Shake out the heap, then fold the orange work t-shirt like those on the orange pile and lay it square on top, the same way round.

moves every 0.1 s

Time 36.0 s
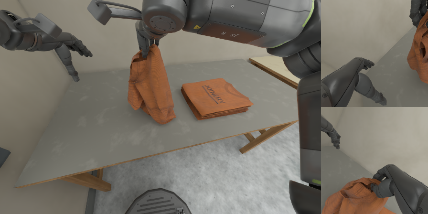C548 R485538344490593535475464590001t516546621i520563625m504560624r487555620l472559609e575515298 L431546338502595530495530405096t515512623i521394624m504394625r487393622l472396602e374547259 E492538

Ri500484495
Rt502519490
hold
Rl500499500
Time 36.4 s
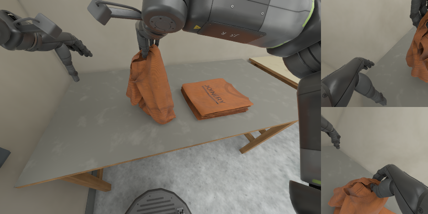C548 R485538344490593535475464590001t517546622i520563625m504560625r487555620l472559609e575515298 L431546338502595530495530405096t515512623i521394624m504394625r487393622l472396602e374547259 E492538

Rt502520490i500484494m500492497
hold
hold
hold
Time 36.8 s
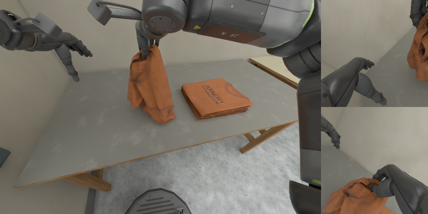C548 R485538344490593535475464590001t517546622i521563625m504560625r487555620l472558609e575515298 L431546338502595530495530405096t515512623i521394624m504394625r487393622l472396602e374547259 E492538

hold
hold
hold
hold
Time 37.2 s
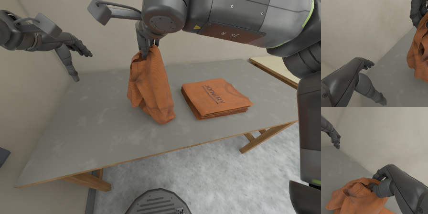C548 R485538344490593535475464590001t517546622i521563625m504559625r487555620l472558609e575515298 L431546338502595530495530405096t515512623i521394624m504394625r487393622l472396602e374547259 E492538

hold
hold
hold
hold
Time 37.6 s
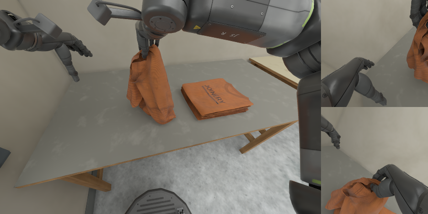C548 R485538344490593535475464590001t517546622i521563625m504559625r487555620l472558609e575515298 L431546339502595530495530405096t515512623i521394624m504394625r487393622l472396602e374547259 E492538

hold
hold
hold
hold
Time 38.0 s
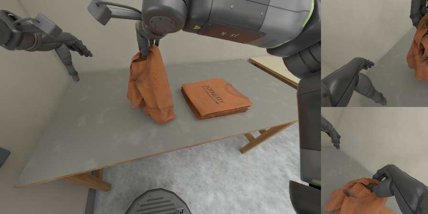C548 R485538344490593535475464590001t517546622i521563625m504559625r487555620l472558609e575515298 L431546339502595530495530405096t515512623i521394624m504394625r487393622l472396602e374547259 E492538

hold
hold
hold
R503491501502499500500 L500499502501497500500
R505482503504498501500 L501499506502495500500
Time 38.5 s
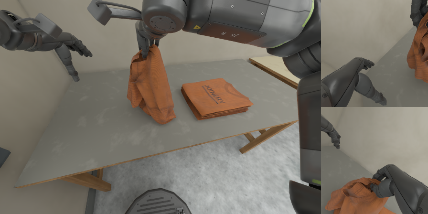C548 R486537344490593535475463589001t517546622i521563625m504559625r487555620l472558609e575515298 L430546339502595530496530405096t515512623i521394624m504394625r487393622l472396602e375547259 E492538

R508471505507497502500 L502499511502491501500
R510465507508496503500 L502500514503489501500
R512460508509496503500 L502500515503487501500
R512460508509496503500 L501501514503487501500
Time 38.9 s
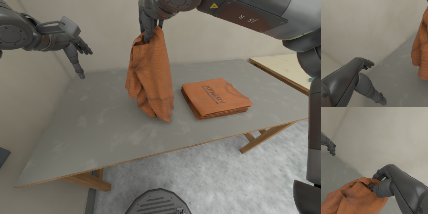C548 R489524347485589544472454584000t517546622i521563625m504560625r487555620l472558609e580513295 L430546344496594533510533406096t515512623i521394624m504394625r487393622l472396602e378547264 E492538

R511459508510496503500 L502500514504487501500
R511461508509495504500 L502501513504488501500
R511461508510496504500 L502500512503489501500
R512460508510496504500 L502501511502489501500
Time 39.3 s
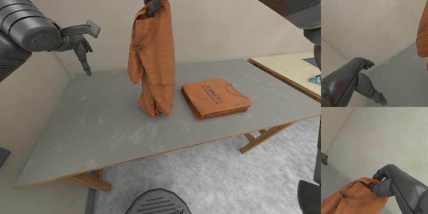C548 R492508352478581554469442575000t517546622i521563625m504560625r487555620l472558609e584512293 L430547350490593536525538411096t515512623i521394624m504394625r487393622l472396602e383546270 E492538

R511460508510497504500 L502500511503490501500
R511460508510497505500 L501501510503490501500
R511461508510496505500i499483494 L501500510502490501500
R511462507510496505500 L502500509502490501500
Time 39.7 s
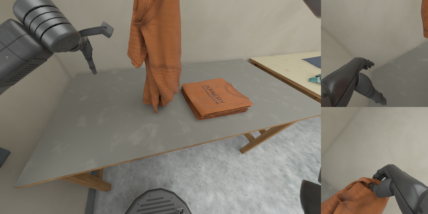C548 R496492356470572563470430565000t517546622i521563625m504560625r487555620l472558609e586511291 L431548355483591537537541417096t515512623i521394624m504394625r487393622l472396602e388545275 E492538

R509468506508497504500 L502500507502492501500
R506477504506498503500e502497497 L501500504501494501500
R503487501
hold
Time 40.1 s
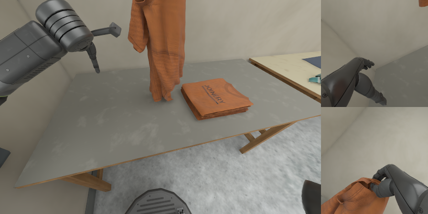C548 R499482358465565568471424558000t517546621i521563626m504560625r487555620l472558609e587511290 L431548358479591537544542421096t515512623i521394624m504394625r487393622l472396602e392545278 E492538

R500499498501500500500
R500499499
hold
hold
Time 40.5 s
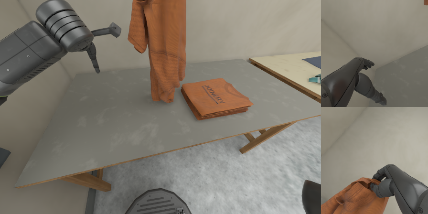C548 R499482358465564568471423557000t517546621i521563626m504560625r487555620l472558609e588511290 L431548358479591537544542421096t515512623i521394624m504394625r487393622l472396602e392545278 E492538

hold
R499499497 L501498498
hold
hold
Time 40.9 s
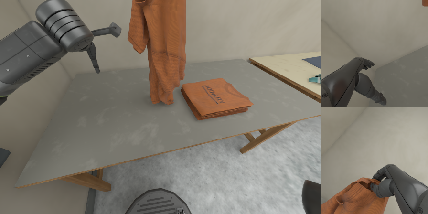C548 R499482358465564568471423557000t517546621i521563626m504560625r487555620l472558609e588511290 L431548357479591537544542421096t515512623i521394624m504394625r487393622l472396602e392545278 E492538

hold
hold
hold
hold
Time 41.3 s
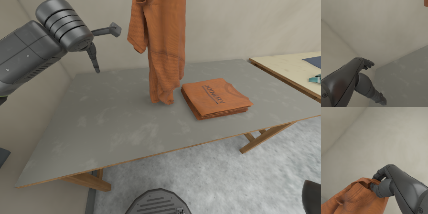C548 R499482358465564568471423557000t517546621i521563626m504560625r487555620l472558609e588511290 L431548357479591537544542421096t515512623i521394624m504394625r487393622l472396602e392545278 E492538

L500498498
R501494497 L500494498501500500500
R501488496e498493500 L500488498e504500501
R500481495e497487499 L500481497e507498501
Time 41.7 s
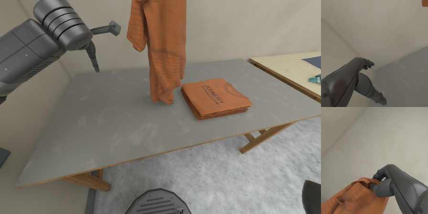C547 R499481358465564568471423557000t517546621i521563626m504560625r487555620l472558609e587511290 L431547358479590537544543421096t515512623i521394624m504394625r487393622l472396602e392545278 E492538

R500476496501500500500e497482497 L501476497e509493500
R501474497e496480497 L501475497e510491500
R501471499e495478496 L500472499e511487500
R500475499e496479497 L500475500e509486498
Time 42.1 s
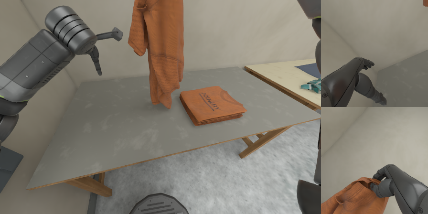C545 R498481363465564569471423556000t517546621i521563626m504560625r487555620l472558609e585513294 L430547363479590537544543421096t515512623i521394624m504394625r487393622l472396602e395552284 E492538

R500477499e497479497 L500477500e507485497
R500476499e498478496 L500476499501500500500e507484497
R500475499e497477496 L500476499e507483498
R500478499e498479497 L500478499e506484498
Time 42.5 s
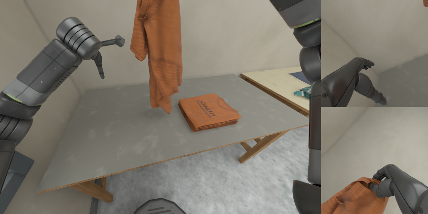C542 R497483368465564569470423556000t517546621i521563626m504560625r487555620l472558609e583515298 L429548368479590538544543421096t515512623i521394624m504394625r487393622l472396602e397556288 E492538

R500478499e498479497 L501479499e507484498
R500477500e498478497 L501478499500500500500e507483498
R500476500e498478497 L500476499e507482499
R500479499e499480498 L500479499e506484499
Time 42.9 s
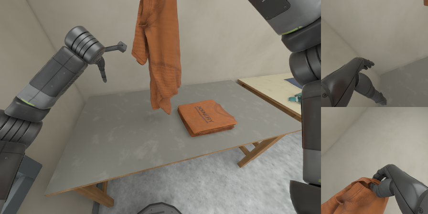C541 R497484372465564569471423556000t517546621i521563626m504560625r487555620l472558609e582516300 L429550372479590538544543421096t515512623i521394624m504394625r487393622l472396602e399560291 E492538

R500480499e499480499 L500479499500500500500e506484499
R500478499e499479499 L500478500e506483499
R501475499e497477499 L500476500e507483500
R501476500e497478499 L500477499e507485501
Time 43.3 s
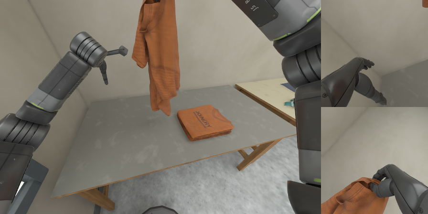C540 R496486375465564569471423557000t517546621i521563626m504560625r487555620l472558609e581517302 L429551375479590537544543421096t515512623i521394624m504394625r487393622l472396602e401563293 E492538

R500478499e498480499 L500479499e507486501
R500480499e498481500 L500481499e507488501
R500481499e499482501 L500481499500500500500e508489501
R500484499e501483501 L500484499e508491501
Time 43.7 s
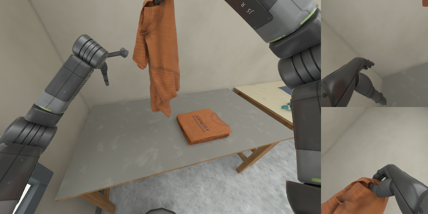C539 R496486377465564569470423557000t517546621i521563626m504560625r487555620l472558609e581518303 L428552377479590537544543421096t515512623i521394624m504394625r487393622l472396602e404566295 E492538

R501489499499500500500e501488502 L500488499e508496501
R501494499 Le508502502
R500498499500500500500
hold
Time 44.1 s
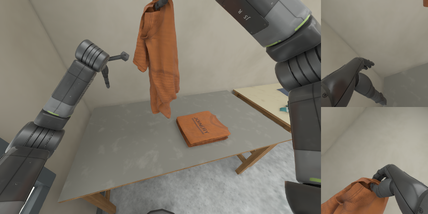C539 R496489378465564568471423557000t517546621i521563626m504560625r487555620l472558609e581520304 L428555377479591537544542421096t515512623i521394624m504394625r487393622l472396602e406571295 E492538

hold
R500497497
hold
hold
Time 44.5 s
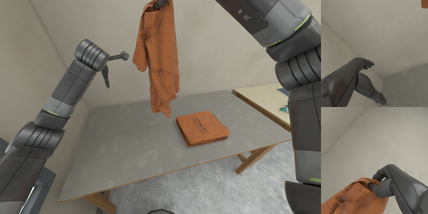C539 R496489378465564568471423557000t517546621i521563626m504560625r487555620l472558609e581520304 L428554377479590537544543421096t515512623i521394624m504394625r487393622l472396602e406571296 E492538

hold
hold
E501490
E504466
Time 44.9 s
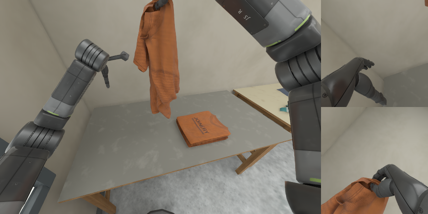C538 R496489378465564568471423557000t517546621i521563626m504560625r487555620l472558609e581520304 L428554377479590537544543421096t515512623i521394624m504394625r487393622l472396602e406571295 E492538

E507436
E509417
E509420
E506444
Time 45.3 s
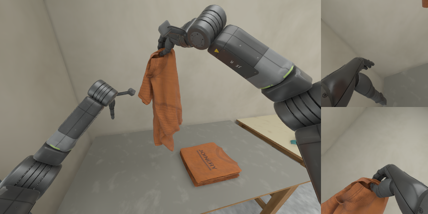C522 R501496376468564570473423558000t517546621i521563626m504560625r487555620l472558609e584527300 L434561378480590538541543420096t515512623i521394624m504394625r487393622l472396602e409578297 E494521

hold
hold
hold
hold
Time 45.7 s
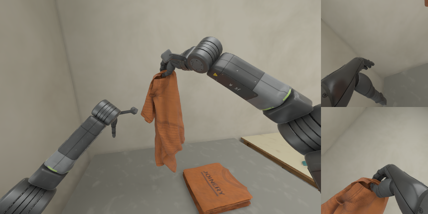C516 R503499376468564570473423558000t517546621i521563626m504560625r487555620l472558609e585530299 L435564379481590538541543419096t515512623i521394624m504394625r487393622l472396602e409581298 E495515

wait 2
L500494498500502497500t500498501i500502501m500502500r500502500l500501501
L499489498500504494500t500493501i500507501m500508500r500508500l500505503
L498481497501507490500t500489501i500511501m500512500r500512500l500508504
L499477497501509487500t500488500i500513500m500512500r500512500l500508504
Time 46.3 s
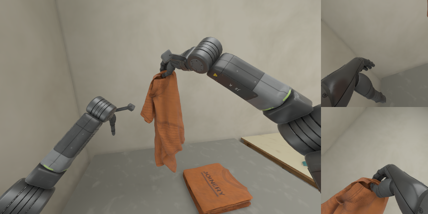C516 R503499376468564570473423558000t517546621i521563626m504560625r487555620l472558609e584530299 L435561378490591539539540417089t515505624i521402626m504401625r488400622l472400605e409580298 E495515

L499476497502510485500t500488500i500511500m500512500r500512500l501508504
L501477497502511485500t500488500i500512500m500512500r500512500l501507503
L501478497501511486500t500494500i500502500m500502500r500507500l501508502
L502477498501511485500t500485500i500507500m500503500r500505500l500507501
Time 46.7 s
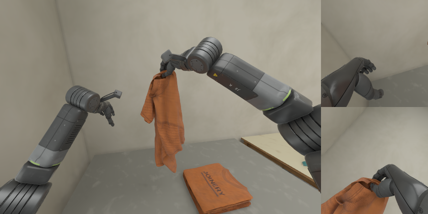C516 R503499376468564570473423558000t517546621i521563626m504560625r487555620l472558609e585530299 L437551378515590540534534412062t515492624i521415625m504414625r488415622l473410609e408578298 E495515

L503478498501510485500t500497500i500503500m500503500l500503500
L504478497502510485500t500491500i500506500r500502500l499502500
L504479497502510486500t500504500i500501500m500502500
L505480497501510486500t500503500m500501500l500501500
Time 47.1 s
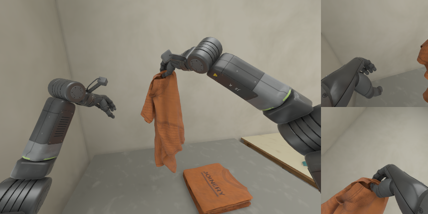C516 R503499376468564570473423558000t517546621i521563626m504560625r487555620l472558609e585530299 L439543377539584538527528408052t515484624i521419625m504417625r488417622l472415609e409576299 E495515

L506481498501510485500i500499500m500501500
L506482498500510485500i500499500
L508482498498509485500
L510482498497508485500
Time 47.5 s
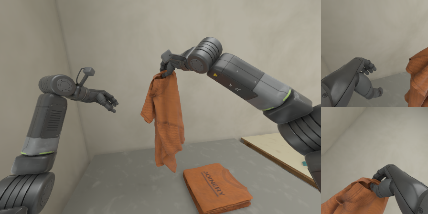C516 R503499376469564570473423558000t517546621i521563626m504560625r487555620l472558609e585530299 L442535377560574530520523405056t515488624i521418625m504417625r488417622l473415609e411573300 E495515

L514483499496508485500
L516484499495509485500
L518484499495509485500
L520485499495508485500
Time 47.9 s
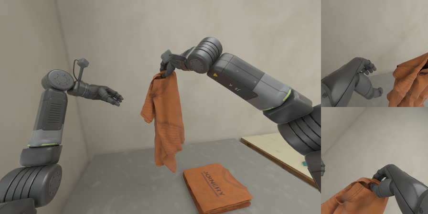C516 R503499376469564570473423558000t517546621i521563626m504560625r487555620l472558609e585530299 L449528376578561517511512401056t515488624i521418625m504417625r488417622l473415609e416569302 E495515

L523485499495508485500e508491503
L525486499495508485500e505492502
L526486498495508485500
L526487498496508485500
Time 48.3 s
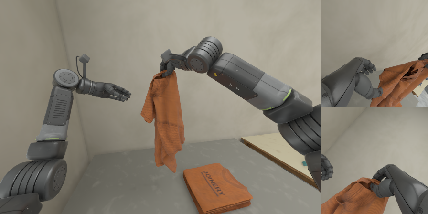C516 R503498376469564570473423558000t517546621i521563626m504560625r487555620l472558609e585529299 L459522376590544503501504400056t515488624i521418625m504417625r488417622l473415609e419566303 E495515

L523490499497507488500
L518493499497505491500
L509495498
hold
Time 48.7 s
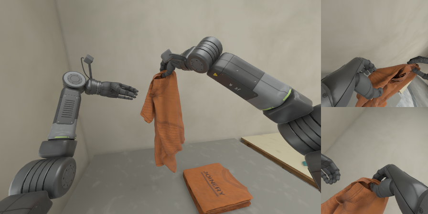C516 R503498376468564570473423558000t517546621i521563626m504560625r487555620l472558609e584529299 L467519375595531494494499400056t515488624i521418625m504417625r488417622l473415609e424566304 E495515

L499499498
hold
hold
hold
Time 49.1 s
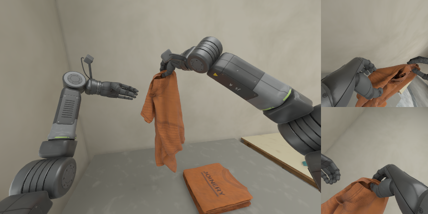C516 R503498376468564570473423558000t517546621i521563626m504560625r487555620l472558609e585529299 L467519375595531495494500400056t515488624i521418625m504417625r488417622l473415609e424566304 E495515

hold
hold
hold
hold
hold
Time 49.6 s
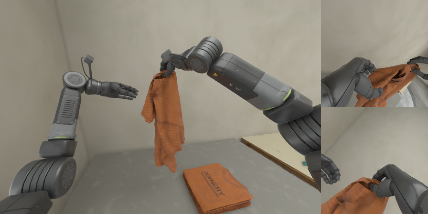C516 R503498376468564570473423558000t517546621i521563626m504560625r487555620l472558609e585529299 L467519375595531495494500400056t515488624i521418625m504417625r488417622l473415609e424566304 E495515

hold
hold
hold
hold
hold
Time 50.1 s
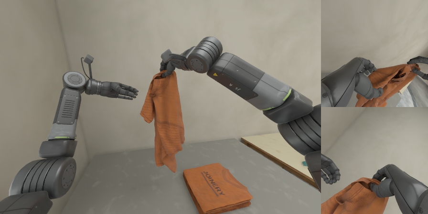C516 R503498376468564570473423558000t517546621i521563626m504560625r487555620l472558609e585529299 L467519375595531495494500400056t515488624i521418625m504417625r488417622l473415609e424566304 E495515

hold
hold
hold
hold
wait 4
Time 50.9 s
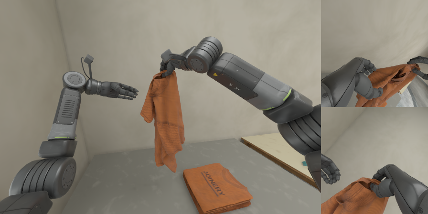C516 R503498376468564570473423558000t517546621i521563626m504560625r487555620l472558609e585529299 L467519375595531495494500400056t515488624i521418625m504417625r488417622l473415609e424566304 E495515

L500499496500497500500t500497500i500503500m500503500r500503500l500503500
L501500492500493500500t500495500i500505500m500505500r500505500l500505500e493513498
L502501488500488500500i500505500m500505500r500505500l500505500e487520496
L504502486500485500500t500496500i500504500m500505500r500505500l500504500e487522495
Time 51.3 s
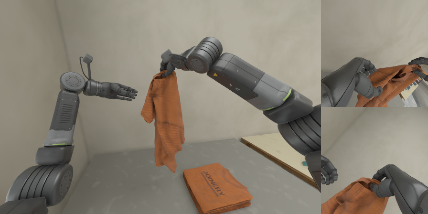C516 R503499376468564570473423558000t517546621i521563626m504560625r487555620l472558609e585529299 L467519373595531506507500400047t515484624i521423626m504422625r488422622l473420609e421570303 E495515

L505503488500484500500t500496500m500501500
L507503490500484500500t500488498i500507499m500503499
L508504492500483500500t500499500i500501500m500501500
L509504493500483500500
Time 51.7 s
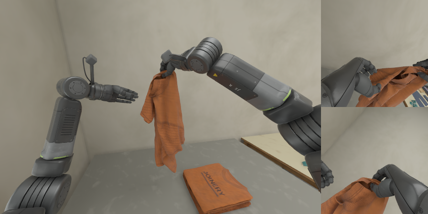C516 R503499376468564570473423558000t517546621i521563626m504560625r487555620l472558609e585530299 L470522371591531529530500405037t515478624i521427625m504425625r488424622l473422609e419578302 E495515

L510504494500483500500e499506499
L511504495500484500500e494502498
L511505496500483500500e499499500
L512504498501484500500e506498502
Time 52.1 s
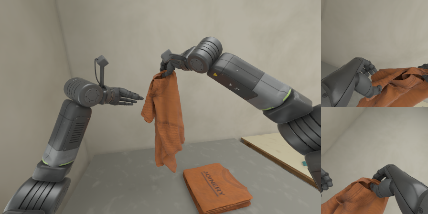C516 R503498376468564570473423558000t517546621i521563626m504560625r487555620l472558609e585530299 L474524370581531549552500415042t515482624i521425625m504425625r488424622l473422609e419579302 E495515

L516505502501490500500e505497502
L519506507e501495501
L519507511e504494502
L517506512e504494502
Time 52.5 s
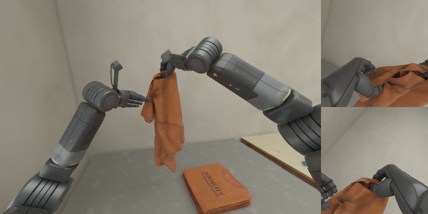C516 R503499376468564570473423558000t517546621i521563626m504560625r487555620l472558609e584530299 L481526374578531554557500418042t515482624i521425625m504425625r488424622l473422609e420578303 E495515

L515505510e504494502
L510503507e500493501
hold
L500499500
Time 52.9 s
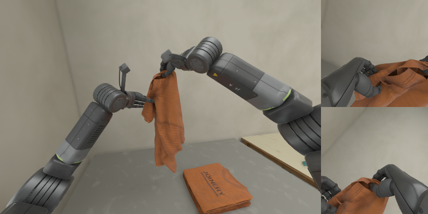C516 R503499376468564570473423558000t517546621i521563626m504560625r487555620l472558609e584530299 L485528377578531554557500418042t515482624i521425625m504425625r488424622l473422609e420575303 E495515

L499499498
hold
hold
hold
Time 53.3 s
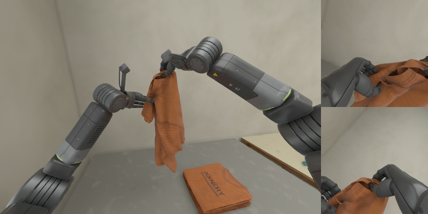C516 R503498376468564570473423558000t517546621i521563626m504560625r487555620l472558609e584530299 L485528377578531554557500418042t515482624i521425625m504425625r488424622l473422609e420576303 E495515

hold
hold
hold
hold
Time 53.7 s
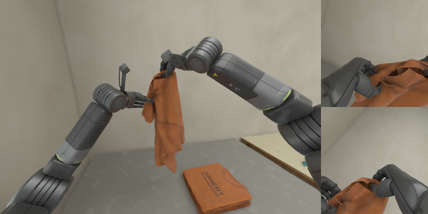C516 R503498376468564570473423558000t517546621i521563626m504560625r487555620l472558609e584530299 L485528377578531554557500418042t515482624i521425625m504425625r488424622l473422609e420576303 E495515

hold
hold
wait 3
Lt500499500i500501500m500501500r500501500l500501500
Lt500495500i500505500m500505500r500505500l500505500
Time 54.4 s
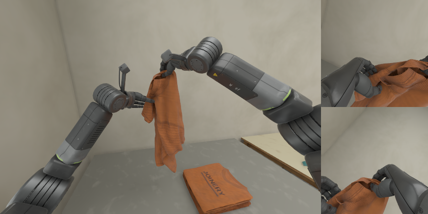C516 R503498376468564570473423558000t517546621i521563626m504560625r487555620l472558609e584530299 L485528377578531554557500418042t515481624i521425625m504425625r488424622l473422609e420576303 E495515

hold
Li500505500m500505500r500505500l500505500
Lt500496500i500505500m500505500r500505500l500505500
Lt500496500i500505500m500505500r500505500l500505500
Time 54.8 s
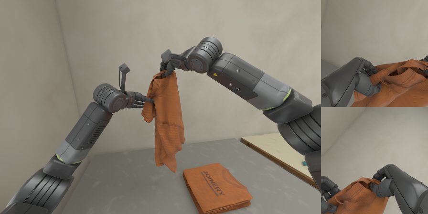C516 R503498376468564570473423558000t517546621i521563626m504560625r487555620l472558609e584530299 L485528377578531554557500418031t515477624i521431626m504431625r488430622l473428609e420576303 E495515

Lt500496500i500506500m500505500r500505500l500505500
Lt500496500i500506500m500505500r500505500l500505500
Lt500495500i500506500m500505500r500505500l500505500
Li500506500m500505500r500505500l500505500
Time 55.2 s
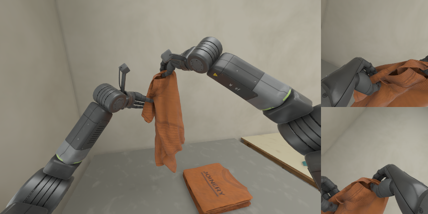C516 R503498376468564570473423558000t517546621i521563626m504560625r487555620l472558609e584530299 L485528377578531554557500418019t515472624i521438626m504437625r488437622l472434609e420576303 E495515

Lt500495500i500506500m500505500r500505500l500505500
Lt499495500i500506500m500505500r500505500l500505500
Lt499495500i500506500m500505500r500505500l500505500
Lt500495500i500506500m500505500r500505500l500505500
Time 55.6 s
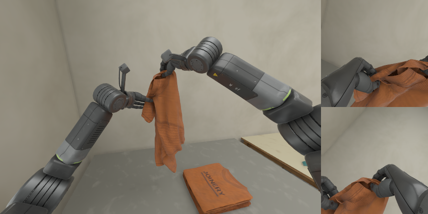C516 R503498376468564570473423558000t517546621i521563626m504560625r487555620l472558609e584530299 L485528377578531554557500418007t515466625i521445626m504443626r488443622l472440609e420576303 E495515

Lt500495500i500507499m500505500r500505500l500505500
Lt500495500i500507498m500506500r500505500l500505500
Lt500494499m500506499r500505500l500505500
Lt500495499m500507499r500506500l500506500
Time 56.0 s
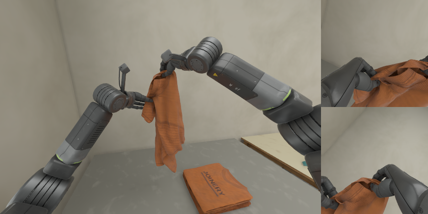C516 R503498376468564570473423558000t517546621i521563626m504560625r487555620l472558609e584530299 L485528377578531554557500418001t515465626i521449626m504448626r488449622l472447609e420576303 E495515

Lt501487496i499507498m500503498
Lt502476491i498513495m500506496l501503500
Lt504466485i497519492m501508495
Lt504466484i498519491m501509495
